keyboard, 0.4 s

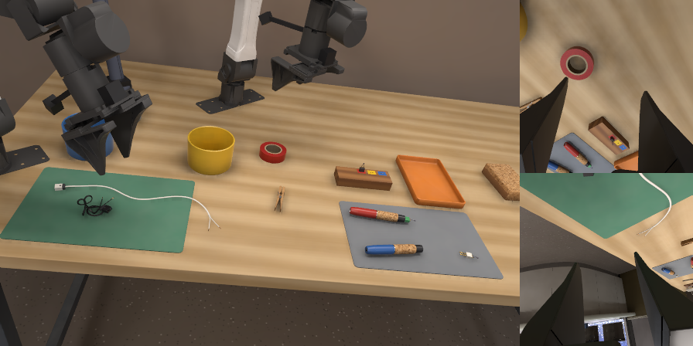R -189 432 582, 50 84 -22, 43 -2 90, 55. L 114 398 893, -5 100 4, 74 1 67, 75. Camera 1379, 8 59 80, 99 -13 0

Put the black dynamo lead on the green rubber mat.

R> d3 r8 s1 j1
